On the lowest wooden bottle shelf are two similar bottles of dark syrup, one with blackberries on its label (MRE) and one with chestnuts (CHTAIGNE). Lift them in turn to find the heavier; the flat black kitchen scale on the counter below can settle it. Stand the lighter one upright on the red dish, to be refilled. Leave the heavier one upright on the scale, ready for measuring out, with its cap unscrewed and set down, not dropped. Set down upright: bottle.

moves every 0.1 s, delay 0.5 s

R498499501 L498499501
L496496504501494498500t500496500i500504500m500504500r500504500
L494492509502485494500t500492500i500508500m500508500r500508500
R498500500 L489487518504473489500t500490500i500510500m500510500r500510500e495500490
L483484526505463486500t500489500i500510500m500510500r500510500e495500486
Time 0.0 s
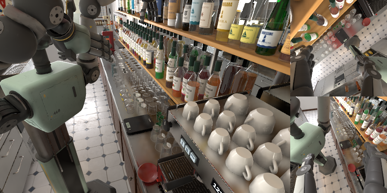C530 R452536380498560580599493508126t500425645i523574647m500574647r477574647e376532309 L501523506499600499457499410126t500576645i523426647m500426647r477426647e431507471

L479485530506457486500t500491500i500510500m500510500r500510500
L476487533506455486500t500492500i500510500m500510500r500510500
L472490533505454487500t500494500i500504500m500504500r500504500
L469493532505454488500t500494500i500504500m500504500r500504500
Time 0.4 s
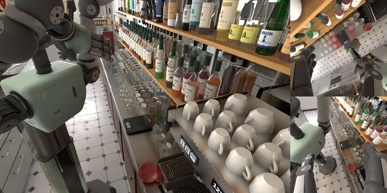C530 R452536380498560580599493508126t500425645i523574647m500574647r477574647e376532309 L500521509505600502472504404121t500570645i523432647m500432647r477432647e430507470

L465495531506453489500t500500501e509505484
L462496529506453490500t500488501i500510500m500510500r500510500
L458497524506452491500t500501499i500501500m500501500r500501500
L454497520507452492500t500498499
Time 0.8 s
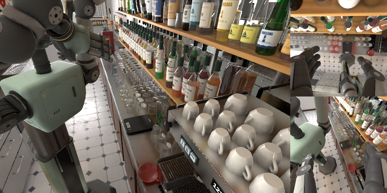C530 R452536380498560580599493508126t500425645i523574647m500574647r477574647e376532309 L491514523520596519537511408098t500560646i523444647m500444647r477444647e427507465

L456499512508454495500
L461502504510454498500t500500499
L473506494513454501500
L486511485516454504500e571542482
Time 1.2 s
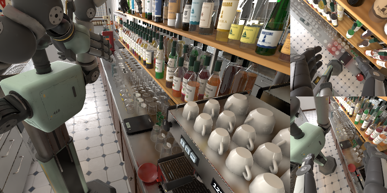C530 R452536380498560580599493508126t500425645i523574647m500574647r477574647e376532309 L475512536515591540590505456087t500554647i523450647m500450647r477450647e429508459

L496513477519456506500
L501514473523458507500
L502514468526461506500e562571489
L500513464530463505500e556578495
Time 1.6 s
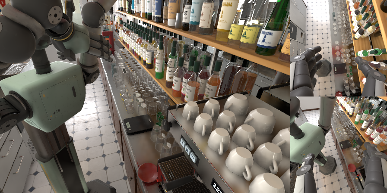C530 R452536380498560580599493508126t500425645i523574647m500574647r477574647e376532309 L459512540492585552599499516090t500555645i523447647m500447647r477447647e440513452

L499512459534466504500e550583502
L500511456537469503500e541584507
L501510454538473502500
L500511450541475500500
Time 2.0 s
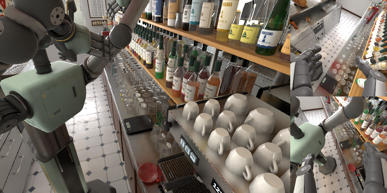C530 R453536380498560580599493507126t500425645i523574647m500574647r477574647e376532309 L455517531450567555568490573090t500554645i523447647m500447647r477447647e469534445

L497510454542476499500
L494509462541475499500
R498499502 L493509471540472500500
L494509480537470502500
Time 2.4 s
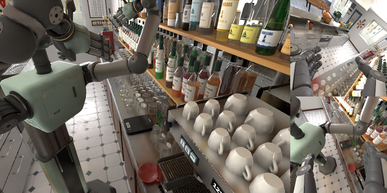C530 R452536380498560580599493508126t500425645i523574647m500574647r477574647e375532309 L455522510417533546523445581090t500554645i523447647m500447647r477447647e488566444

L496507489526476502500
L497503497511489501500
hold
L497499496500499499500
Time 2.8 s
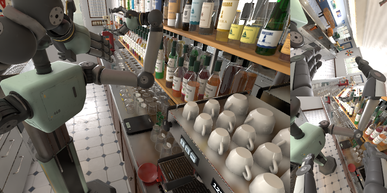C530 R452536380498560580599493508126t500425645i523574647m500574647r477574647e375532309 L455525490404509526501407536090t500554645i523447647m500447647r477447647e497595459

hold
L498499500500500500500
hold
L497499503
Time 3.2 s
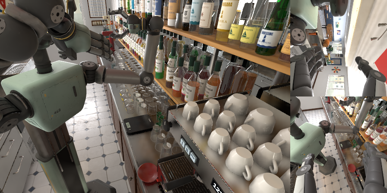C530 R452536381498560580599493508126t500425645i523574647m500574647r477574647e375532309 L454528487400502502498400505090t500554645i523447647m500447647r477447647e498605485

hold
L497500499503497500500
L499504493515486502500
L500509490528475504500
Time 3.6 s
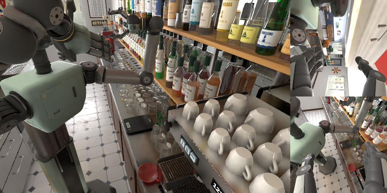C530 R452536380498560580599493508126t500425645i523574647m500574647r477574647e376532309 L454527485400502501498400505090t500554645i523447647m500447647r477447647e498605487

L502512493532471506500
L503513495532470507500
L505513495532470508500
L505514495531471509500
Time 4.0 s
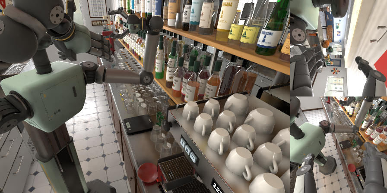C530 R452536380498560580599493508126t500425645i523574647m500574647r477574647e376532309 L454528485400502496498400500090t500554645i523447647m500447647r477447647e497605488

L504514495527474508500
L504513497524477508500
L504511500522480507500e436442538
L504513504524477509500e431442529
